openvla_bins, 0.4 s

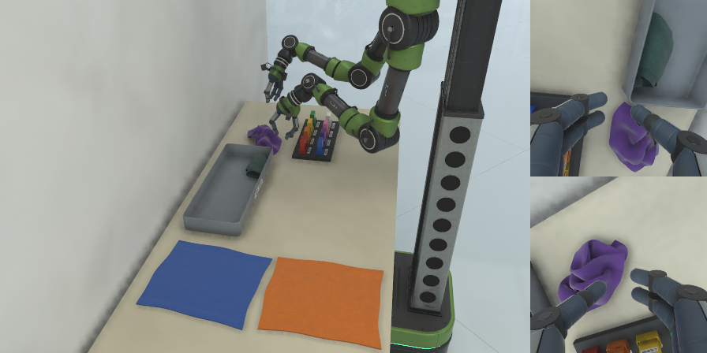R 25 -343 2175, -21 81 54, 53 -37 76, 26, tips 0 -22 146, 12 21 147, -12 21 147. L 67 -168 1942, -19 80 57, -97 -23 0, 26, tips 0 22 145, 12 -21 146, -12 -22 146. Base. Camera 1080, -4 -83 -55

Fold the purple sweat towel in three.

119 168 147 115 168 123 54 128 128 128 128 128 128 128 128 128 108 126 187 122 168 123 52 128 130 129 128 127 129 128 127 129 128 128 128
